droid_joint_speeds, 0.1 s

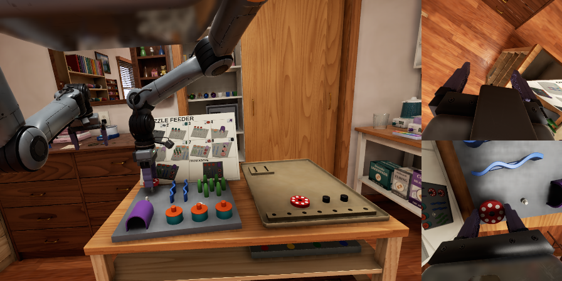R joints 67 -7 -107 64 -68 -14 74, 408 79 66, 0 0 -100, -100 2 0, 55. L joints 12 5 4 101 5 -97 8, 542 326 193, 28 8 -96, 30 -95 0, 94. Torso joints 637. Base. Camera -300 -103 361, 97 -6 -23, -8 -99 -8

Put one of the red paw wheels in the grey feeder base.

[-0.02, -0.01, -0.01, -0.03, 0.02, 0.00, -0.02, 0.52, 0.00, 0.00, 0.00, 0.00, 0.00, 0.00, 0.00, 0.00, 0.000, 0.000, 0.000, 0.00]
